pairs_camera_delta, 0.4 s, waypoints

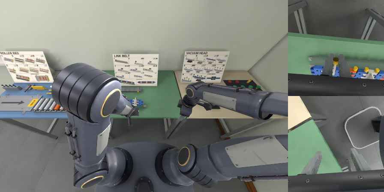R 233 110 604, 0 61 80, -37 74 -56, 67. L -90 128 708, -1 29 96, -100 1 -1, 12. Base. Head 0 53. Camera 740, 0 -60 -80

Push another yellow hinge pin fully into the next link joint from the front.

R: position x=+0 y=+0 z=+1 | L: position x=+0 y=+7 z=+37 rotation rx=-0.2 ry=+0.1 rz=+0.0 grip=-12 | base forward=+0 left=+0 turn_left=+0.0 | head pan=+0.2 tilt=-0.1
